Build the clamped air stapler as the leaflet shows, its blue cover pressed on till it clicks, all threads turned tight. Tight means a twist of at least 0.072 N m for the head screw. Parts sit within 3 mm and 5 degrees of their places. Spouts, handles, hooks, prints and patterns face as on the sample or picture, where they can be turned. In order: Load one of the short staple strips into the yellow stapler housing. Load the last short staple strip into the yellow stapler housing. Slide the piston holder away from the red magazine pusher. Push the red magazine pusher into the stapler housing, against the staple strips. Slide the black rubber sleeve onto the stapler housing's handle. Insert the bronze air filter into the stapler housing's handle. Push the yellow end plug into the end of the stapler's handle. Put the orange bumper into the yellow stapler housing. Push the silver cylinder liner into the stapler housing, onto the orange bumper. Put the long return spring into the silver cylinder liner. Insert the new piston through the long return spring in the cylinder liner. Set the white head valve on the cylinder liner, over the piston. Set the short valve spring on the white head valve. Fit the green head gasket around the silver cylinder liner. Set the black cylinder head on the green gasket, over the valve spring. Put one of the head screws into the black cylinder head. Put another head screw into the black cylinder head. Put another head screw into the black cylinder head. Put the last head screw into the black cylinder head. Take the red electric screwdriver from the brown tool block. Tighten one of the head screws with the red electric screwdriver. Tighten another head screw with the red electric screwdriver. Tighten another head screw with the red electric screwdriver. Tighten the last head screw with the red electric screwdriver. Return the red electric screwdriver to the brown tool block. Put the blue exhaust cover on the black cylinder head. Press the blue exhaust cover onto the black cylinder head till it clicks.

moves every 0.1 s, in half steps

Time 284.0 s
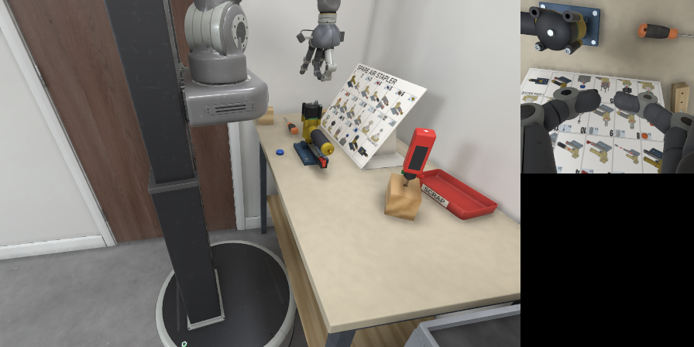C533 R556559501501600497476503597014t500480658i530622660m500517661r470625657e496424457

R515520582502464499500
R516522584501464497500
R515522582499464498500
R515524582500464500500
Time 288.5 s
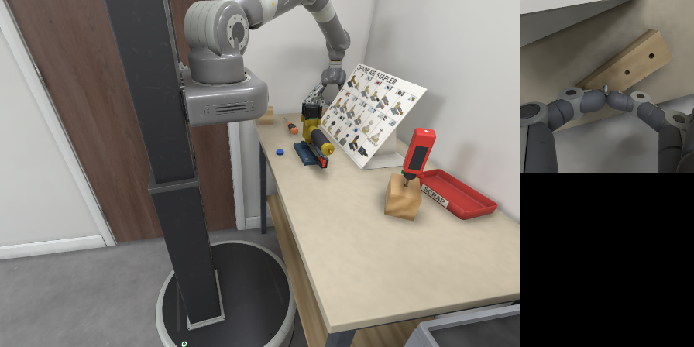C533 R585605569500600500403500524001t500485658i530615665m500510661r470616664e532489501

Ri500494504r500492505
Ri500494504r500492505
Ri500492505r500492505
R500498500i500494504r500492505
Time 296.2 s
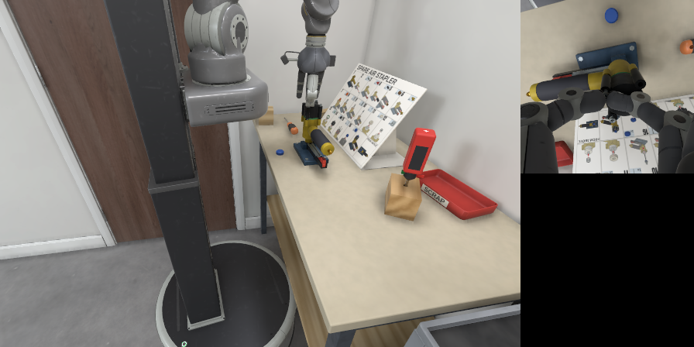C533 R541571470498600498510502599001t500486658i530608670m500510660r470607669e493420446

hold
Rm500496499
R497502499
R496502500
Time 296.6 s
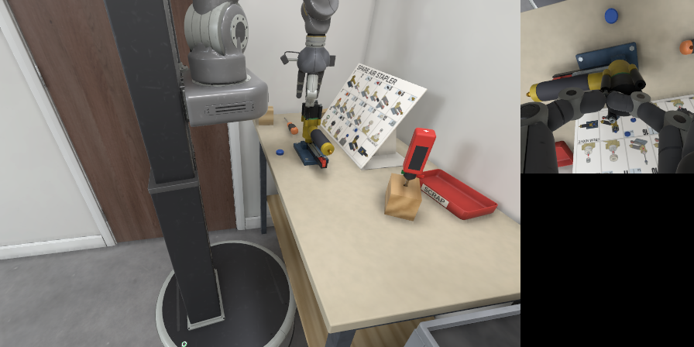C533 R541571470498600498510502599001t500486658i530608670m500510660r470607669e493420446

R496502500
R495502498
hold
hold
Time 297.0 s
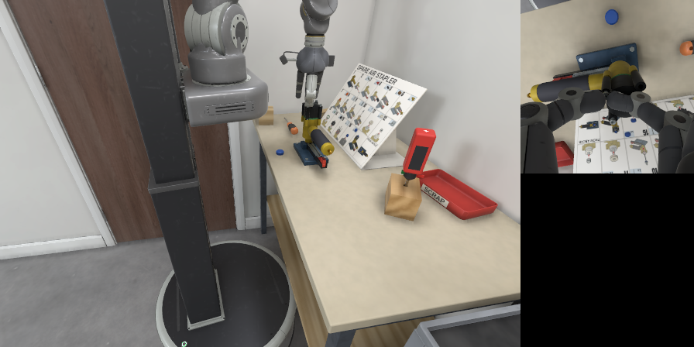C533 R540571470498600498510502599001t500486658i530608670m500510660r470607669e493420446

hold
R500502500
R502502499
R502502499
R504502499
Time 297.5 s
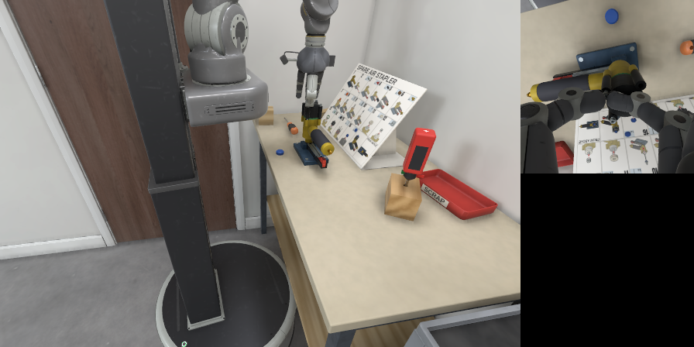C533 R541571470498600498510502599001t500486658i530608670m500510660r470607669e493420446

hold
hold
hold
R498502501
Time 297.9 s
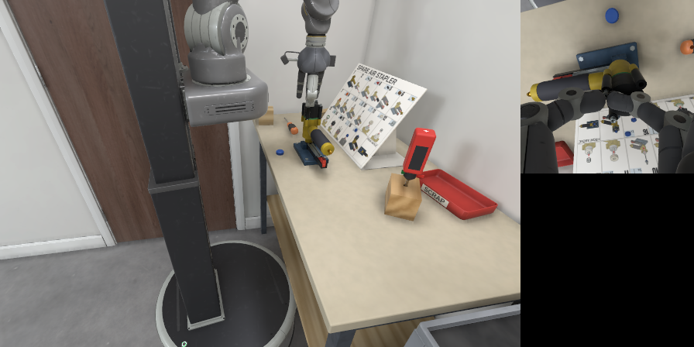C533 R541571470498600498510502599001t500486658i530608670m500510660r470607669e493420446

R496502501
R494502502
R494502502
hold
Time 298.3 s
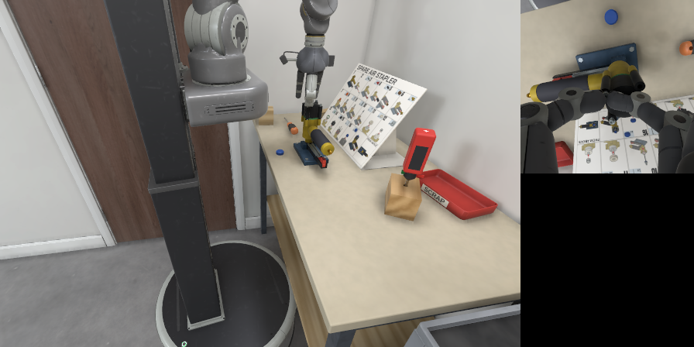C533 R540571470498600498510502599001t500486658i530608670m500510660r470607669e493420446

R498502501
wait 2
R501502502
R503502501
R503502501
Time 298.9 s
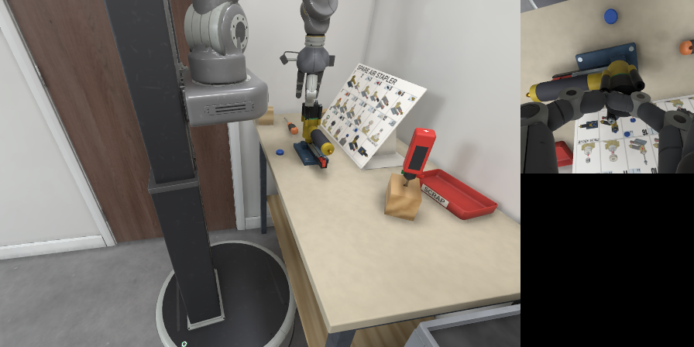C533 R541571470498600498510502599001t500486658i530608670m500510660r470607669e493420446

hold
hold
R499502498
R497502497
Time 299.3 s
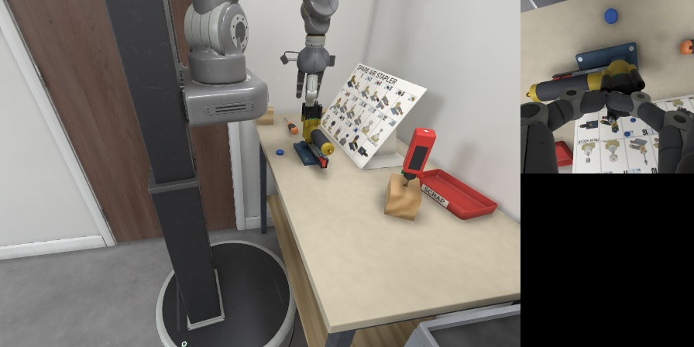C533 R541571470498600498510502599001t500486658i530608670m500510660r470607669e493420446

R497502497
R497502497
R497502497
hold
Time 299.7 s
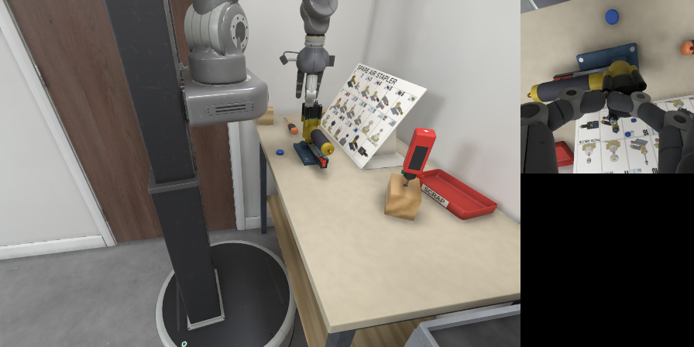C533 R540571470498600498510502599001t500486658i530608670m500510660r470607669e493420446

hold
R500502500
R501502502
hold
hold
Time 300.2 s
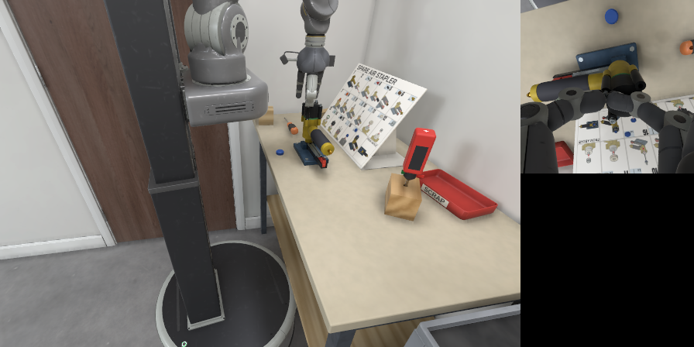C533 R541571470498600498510502599001t500486658i530608670m500510660r470607669e493420446

hold
R500500500
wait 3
R500500500
hold
hold
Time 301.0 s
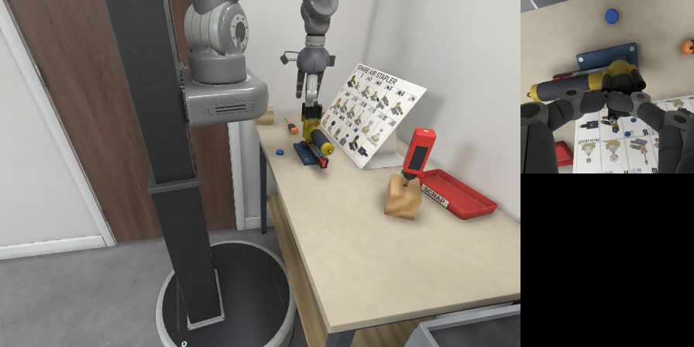C533 R541571470498600498510502599001t500486658i530608670m500510660r470607669e493420446

hold
Rt500503498m500497499
Rt500501500m500499500
Rt500499500m500501500
Rt500497500m500503500
Rt500496500m500504500
Rt500495500m500505500
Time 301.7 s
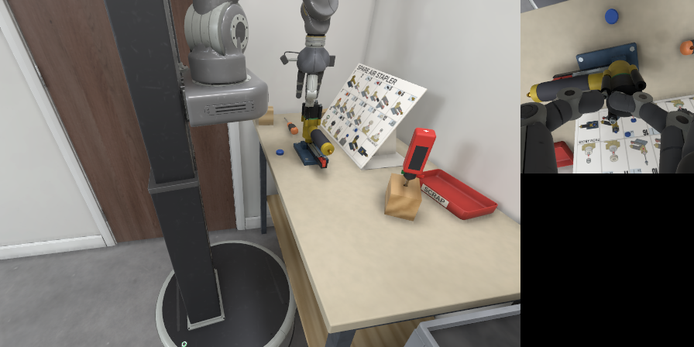C533 R541571470498600498510502599006t500484657i530608670m500513660r470607669e493420446

Rt500495500
hold
Rt500499501i500505496m500502500r500506497
Ri500511492r500511493
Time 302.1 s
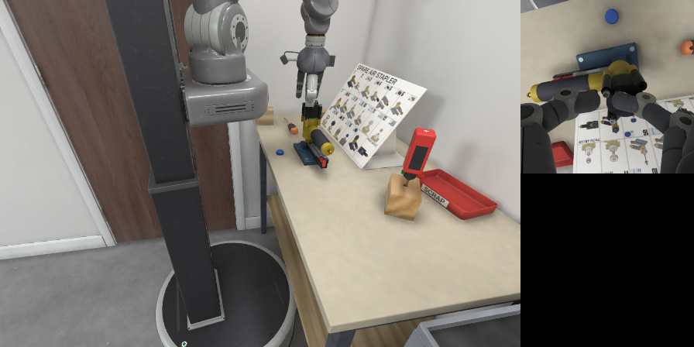C533 R541571470498600498510502599013t500480658i530610668m500516660r470611667e493420446

Ri500513491r500512491
Rt500501500i500510493r500510492
Ri500506495r500507494
R500496500i500503497
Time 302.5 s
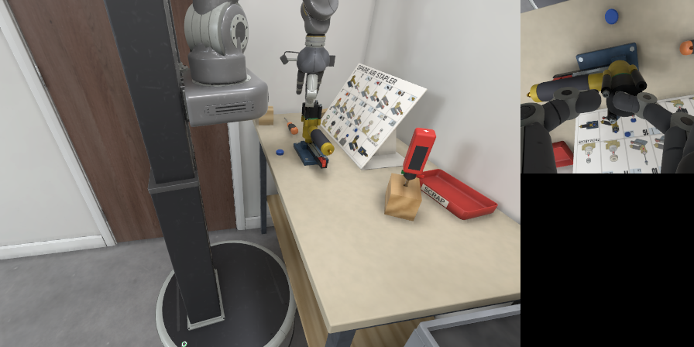C533 R541571470498600498510502599013t500481658i530622659m500517660r470623659e493420446

R500484500i500502498r500502498
R498470501i500504496
R497460499r500501499
R500452500t500499500m500501500
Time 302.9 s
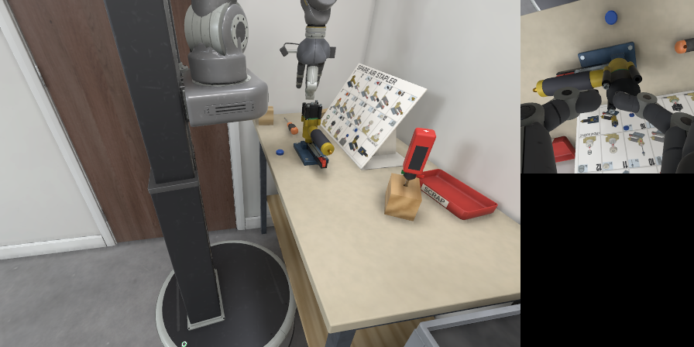C533 R540564470498600498510502599012t500481658i530621660m500517660r470624657e489418440

R505442507500504500500i500505496
R509440522500510500500
R520466556500516500500i500503497
R533496588503522501500
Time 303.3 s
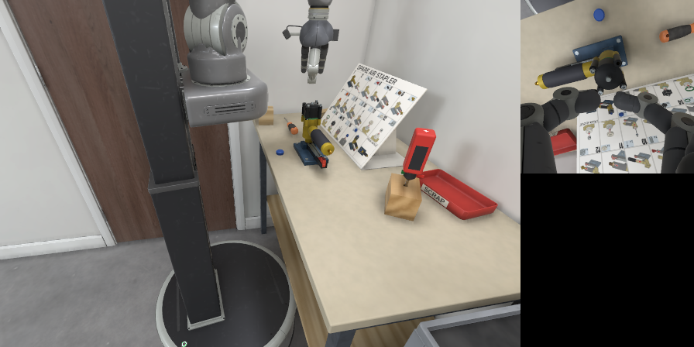C533 R544554478498600499519501598014t500480658i530625657m500517660r470624657e486417435

R539516603503524501500
R540522600502522499500
R537524597504518499500
R537526599504518499500
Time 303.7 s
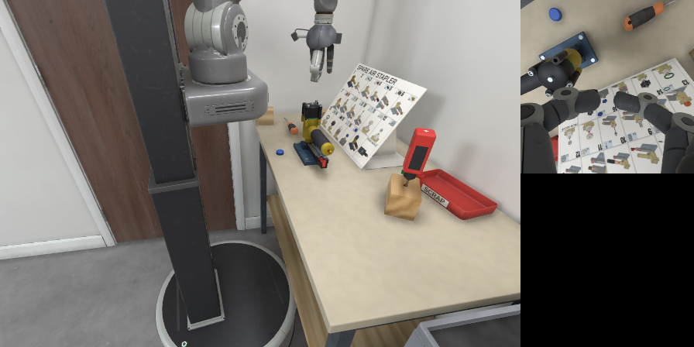C533 R552559501498600500535500594014t500480658i530625657m500517660r470624657e494422454

R540528600504518499500e530540585
R539530598504518500500e526544582
R540530596504518500500
R542530595504518499500
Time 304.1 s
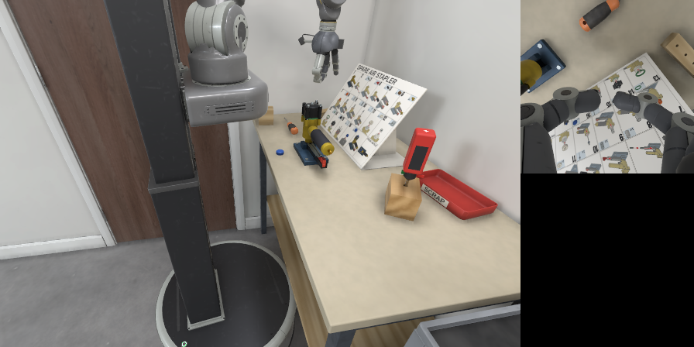C533 R559564520497600501546500589014t500480658i530625657m500517660r470624657e501432472

R544532594504520499500
R544534594504520500500
R550536592504522500500
R553536589504524500500
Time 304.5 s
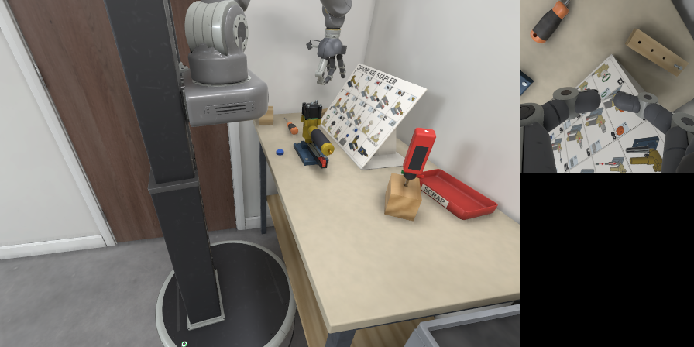C533 R571573543497600503562499579014t500480658i530625657m500517660r470624657e508446488

R556538585504524500500
R560540581504524500500
R563542578505528502500
R566542575505528502500
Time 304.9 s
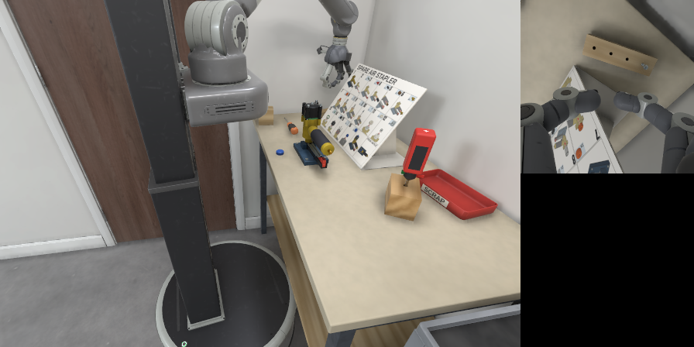C533 R583581561496600505576500565014t500480658i530625657m500517660r470624657e517465499

R563540565505526502500
R555536556505522502500
R542526539505516502500
R527518524504512500500
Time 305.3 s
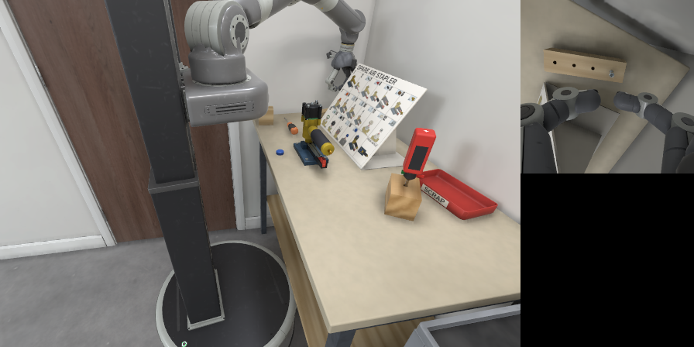C533 R593588572494600507585501553014t500480658i530625657m500517660r470624657e527487503

R514508509
hold
hold
hold
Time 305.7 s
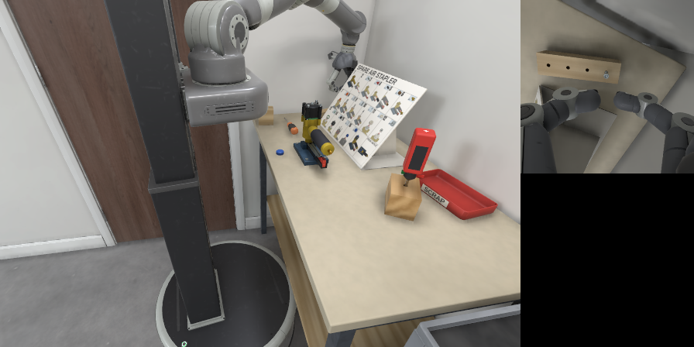C533 R594589573495600509586500552014t500480658i530625657m500517660r470624657e529489503

R500500500
hold
R500510500
R500528500501500502500
R499544503
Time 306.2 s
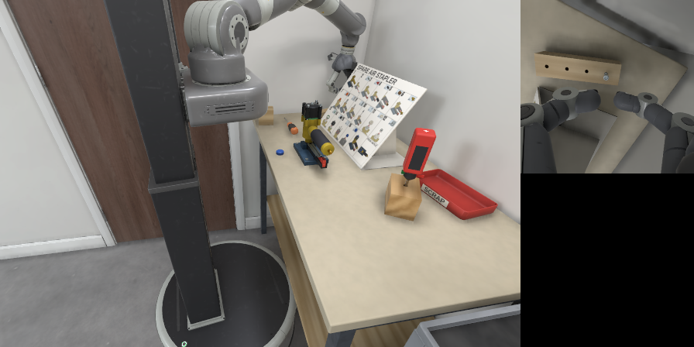C533 R594591573495599509586500552014t500480658i530625657m500517660r470624657e529491503

R499552503
R499548503
R498536501
R500526500
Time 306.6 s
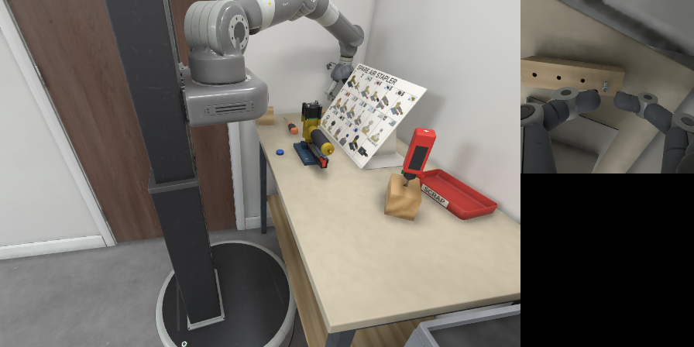C533 R594601574494599509586500552014t500480658i530625657m500517660r470624657e531498504

R500522500
R500516500
hold
hold
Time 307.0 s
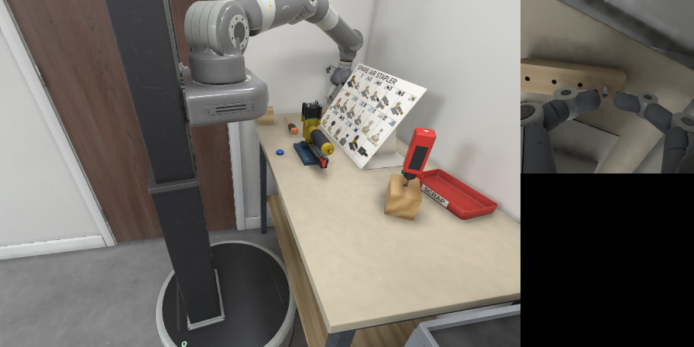C533 R594605574494599509586500552014t500480658i530625657m500517660r470624657e531500504

hold
Rt500501500m500499500
Rt500505500m500495500
hold
R500500500t500505500m500495500
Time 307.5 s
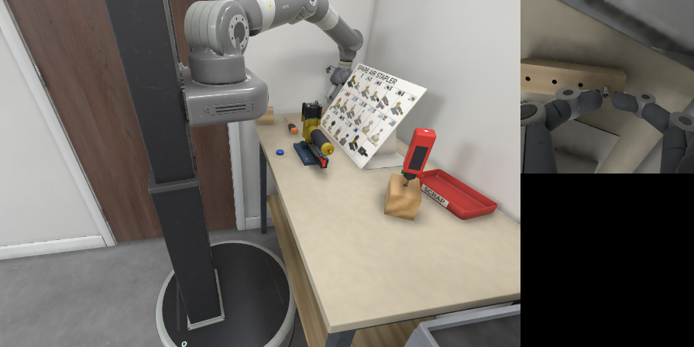C533 R594605574494599509586500552008t500483658i530625657m500514660r470624657e531500504

Rt500504500m500495500
Rt500503500m500495500
Rt500504500m500495500
Rt500500499i500499501m500498498
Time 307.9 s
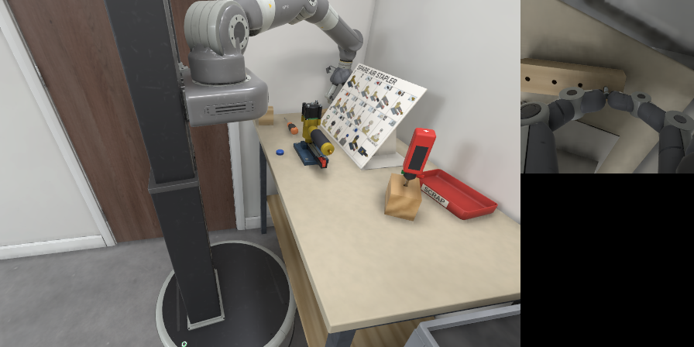C533 R594605574495599509586500552001t500486659i530625657m500510661r470624657e531500504

Rt500502498i500496504m500496497r500497503
Rt500503497i500493506m500493495r500493506
Rt500504497i500493506r500493506
Rt500505497i500492506m500492496r500492506
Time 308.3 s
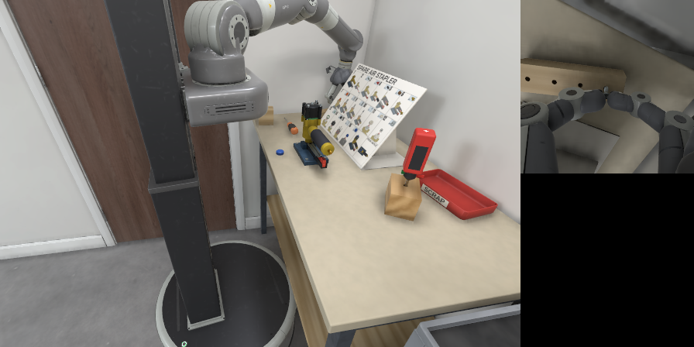C533 R594605574494599509586500552001t500486658i530619662m500510660r470619662e531500504

Ri500492506r500492506
Ri500492506r500492506
Ri500492505r500492505
Ri500492505r500492505
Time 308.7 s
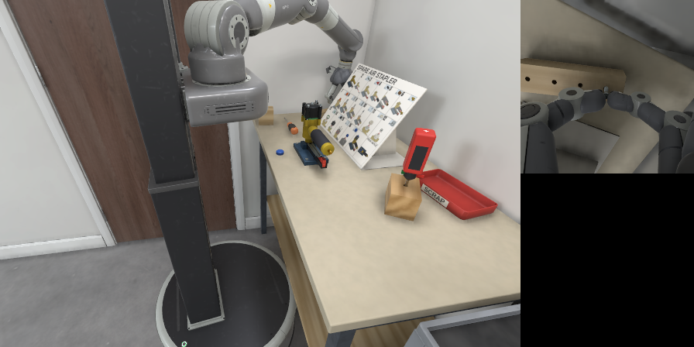C533 R594605574494599509586500552001t500486658i530610669m500510660r470610668e531500504

R500492500i500493505r500492505
R500482500i500492504r500492505
R500474500i500496502r500492504
R500472500i500500499r500495502
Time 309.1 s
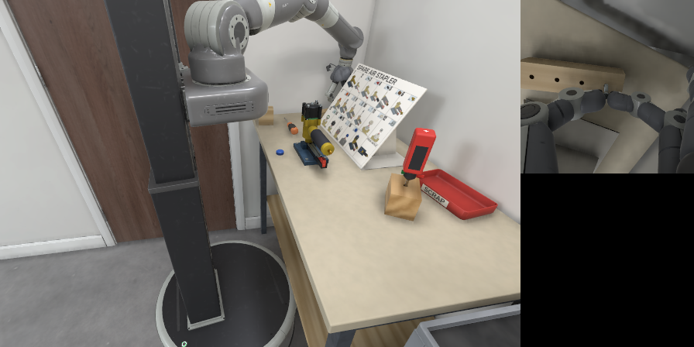C533 R594602574494599509586500552001t500486658i530600674m500510660r470600674e531498504

R500472500i500498501r500497501
R500472500i500496502r500497501e493486503
R499466498e490480502
R497458497
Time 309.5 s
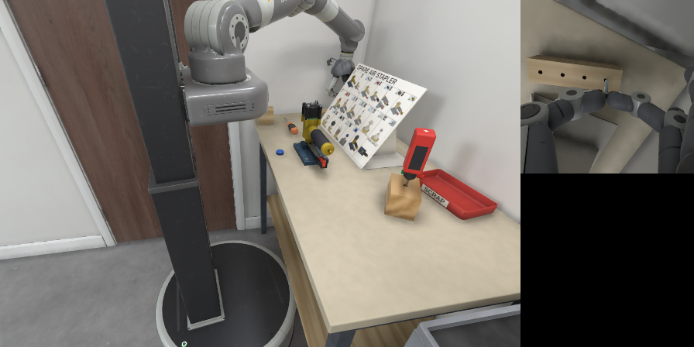C533 R594595574495599509585500552001t500486658i530598675m500510660r470596676e529493504

R487448484500492500500i500497501
R471436466499480498500
R453434448499476498500
R442438435499476498500
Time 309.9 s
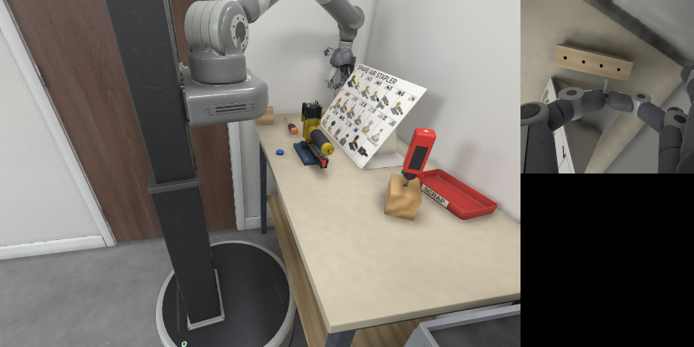C533 R588582567495599509579499561001t500486658i530595676m500510660r470595676e523475501

R437446428499476498500
R437452424497478499500
R438456419496480501500
R439460417496480501500e456422449
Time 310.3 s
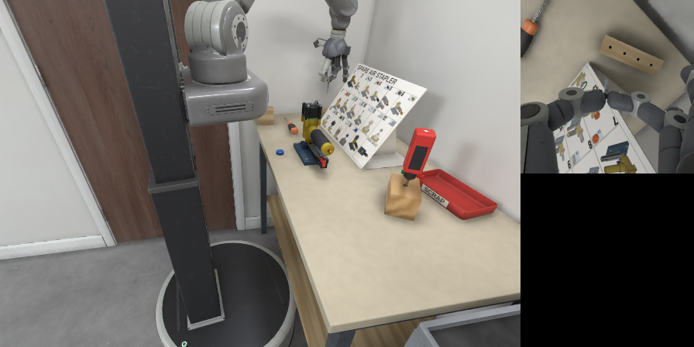C533 R575571550495600508568497574001t500486658i530595676m500510660r470595676e513452491

R444462413498482501500e457426446
R447464409498486501500
R450468408496486501500
R452470407497486503500
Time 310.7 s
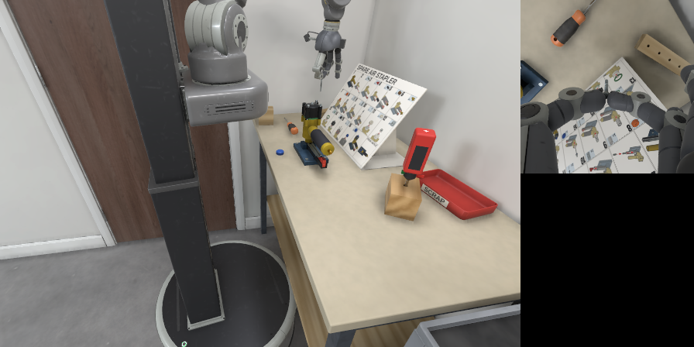C533 R562564531494600507558497582001t500486658i530595676m500510660r470595676e504436477

R454470406497488503500
R454472402496488501500
R456474401496488501500
R457476403497488503500
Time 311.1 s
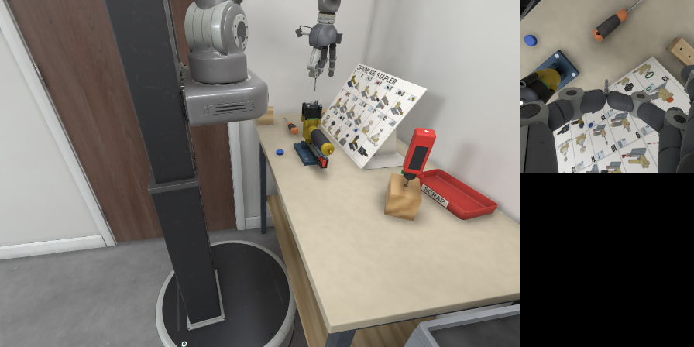C533 R552557510493600506550498587001t500486658i530595676m500510660r470595676e497425460

R457478403497488503500
R456480401499488503500
R459488407499486503500
R464498415497486503500
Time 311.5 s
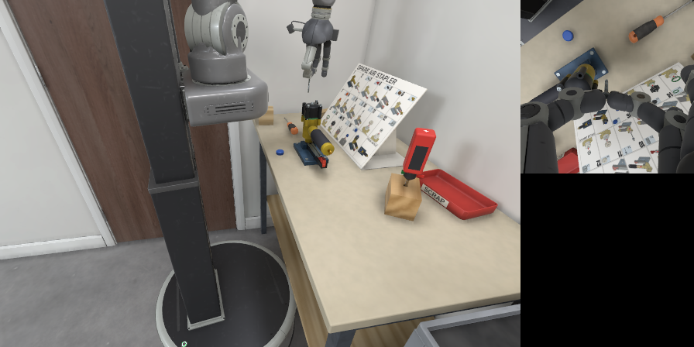C533 R542553489491599506541498591001t500486658i530595676m500510660r470595676e489418442

R477512442496490501500
R490526474496494501500
R499524492
R502512499
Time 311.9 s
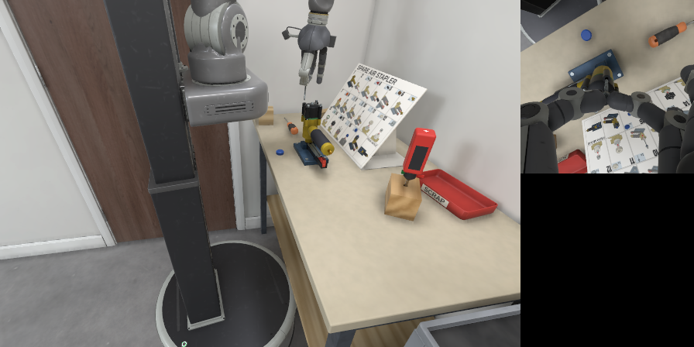C533 R539557481490599504536500593001t500486658i530595676m500510660r470595676e489418439

hold
hold
hold
R501506502
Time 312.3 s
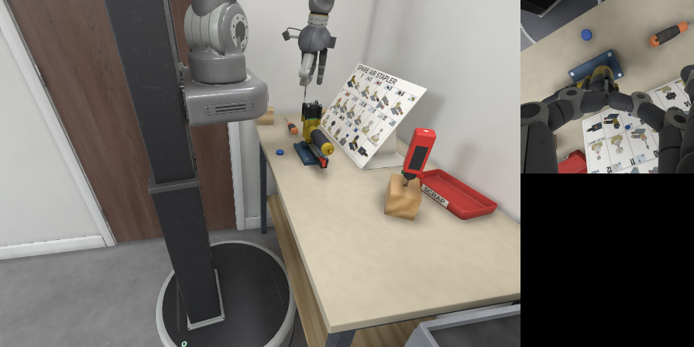C533 R539558481490599504536500593001t500486658i530595676m500510660r470595676e489418440

R498510501
R498510501
R500510500
R499512498501500502500
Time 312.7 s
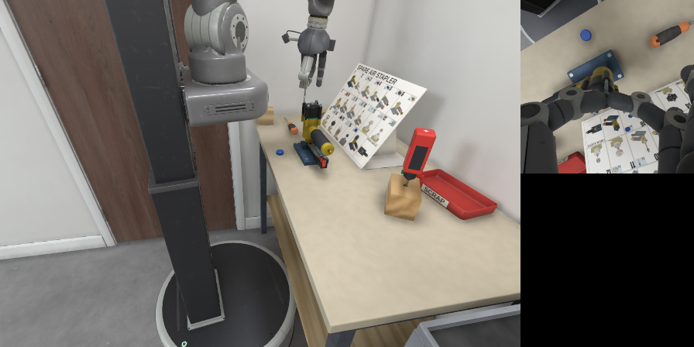C533 R539560481490599503536500593001t500486658i530595676m500510660r470595676e490419442

R500516500
R500524500
R500532500
R500534500
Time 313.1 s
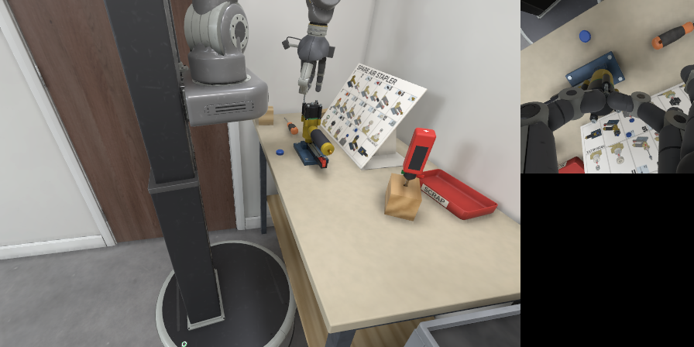C533 R539565481489599504536501593001t500486658i530595676m500510660r470595676e493420446

R499532498
R499526498e508510525
R500518500e504508520
R500508500e504504509
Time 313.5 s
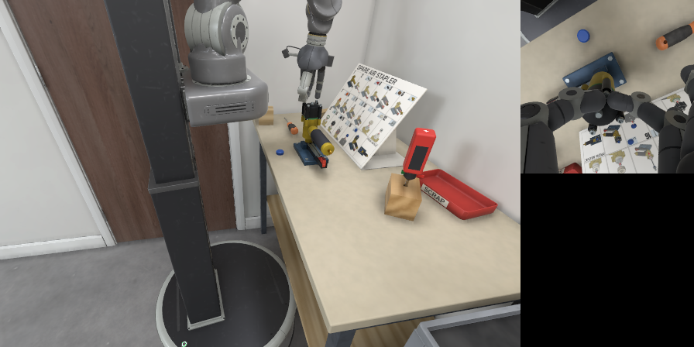C533 R539571481489599504536501593001t500486658i530595676m500510660r470595676e496422451

Re503500501
hold
hold
R499502498
